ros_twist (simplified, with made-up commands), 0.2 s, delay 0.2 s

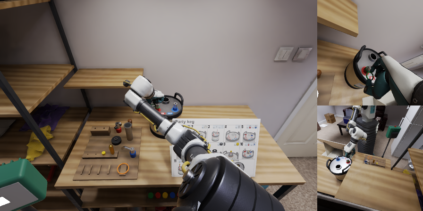R 433 -609 245, 1 -3 -100, 8 -100 3, 12, tips 17 28 106, 17 66 108, 6 44 69, -10 40 61, -21 40 56. Base. Head -56 38. Camera 40 -78 772, 44 -65 -62, -83 -56 0

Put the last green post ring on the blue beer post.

twist: {linear: {x: -0.092, y: -0.113, z: 0.031}, angular: {x: 0.01, y: -0.02, z: -0.72}}
gripper: {position: 0.009}
thumb: {thumb_x: 0.000, thumb_y: 0.000, thumb_z: 0.000}
index: {index_x: 0.000, index_y: 0.000, index_z: 0.000}
middle: {middle_x: 0.000, middle_y: 0.000, middle_z: 0.000}
ring: {ring_x: 0.000, ring_y: 0.000, ring_z: 0.000}
little: {little_x: 0.000, little_y: 0.000, little_z: 0.000}
cmd_vel: {linear: {x: 0.000, y: 0.000}, angular: {z: 0.00}}
head: {pan: 0.00, tilt: 0.00}
